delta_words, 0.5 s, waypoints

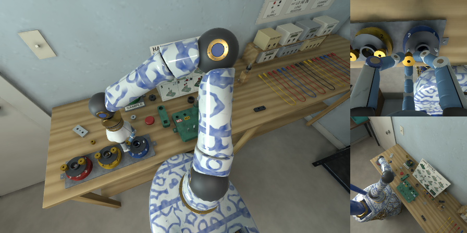R -204 574 267, 0 100 1, 98 1 -18, 18, tips 0 -16 146, 15 8 147, -15 9 146. Base. Head -22 55. Camera 675, 0 82 57, 100 0 0

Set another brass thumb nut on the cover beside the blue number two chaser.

R right 1 down 4 away 1 tipaway 0 close 15t500519490i473485481m526485483
